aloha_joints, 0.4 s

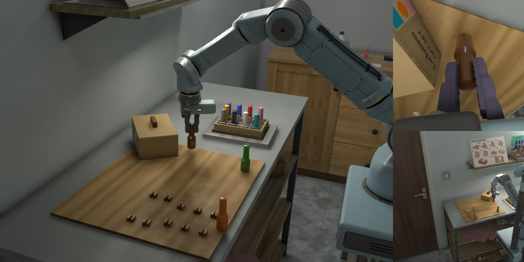R joints -10 47 -18 81 -1 63 31, 661 -9 90, 0 0 -100, -87 -50 0, 16. Torso joints 536. Base. Camera 186 1133 634, 34 -85 -41, -93 -37 2
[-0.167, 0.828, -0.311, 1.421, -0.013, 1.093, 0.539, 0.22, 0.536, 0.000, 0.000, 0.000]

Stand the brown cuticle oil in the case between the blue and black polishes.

[-0.037, 0.706, -0.322, 1.460, -0.081, 1.192, 0.369, 0.00, 0.536, 0.000, 0.000, 0.000]
